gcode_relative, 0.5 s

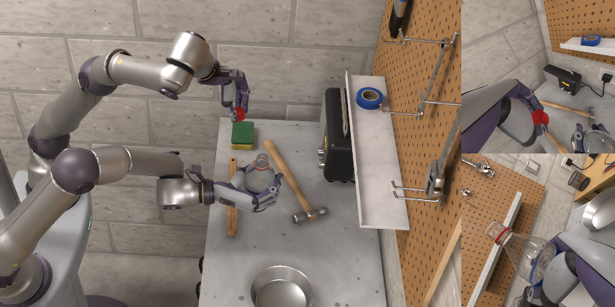R 655 33 198, 71 68 17, 70 -67 -23, 33, tips 13 18 135, 24 71 137, 6 64 137, -14 73 133. L 562 111 319, 20 -18 -96, -33 -94 11, 25, tips 17 -33 136, 25 -74 138, 5 -75 137, -14 -71 134. Camera 643 -985 1313, -6 69 -72, 100 9 0

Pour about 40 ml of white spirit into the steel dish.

T1 G91 G1 X-18.0 Y44.9 Z-10.2 A-16.0 B-7.5 C1.9 S18.5
T2 G91 G1 X0.0 Y0.0 Z0.0 A0.0 B0.0 C0.0 S10.2
